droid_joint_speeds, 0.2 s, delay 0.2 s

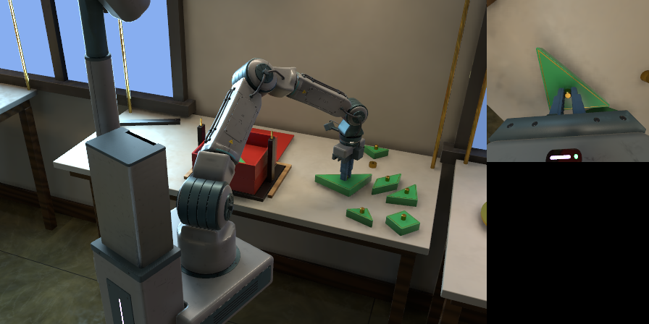R joints -24 57 -49 83 46 61 59, 655 -47 48, 0 0 -100, 100 -6 0, 13. Torso joints 419. Base. Camera -669 -735 939, 66 56 -50, 65 -76 0

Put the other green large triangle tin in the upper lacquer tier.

[-0.36, -0.33, -0.23, -0.06, -0.22, 0.37, 0.33, 1.00, -0.001, 0.000, 0.000, 0.00]
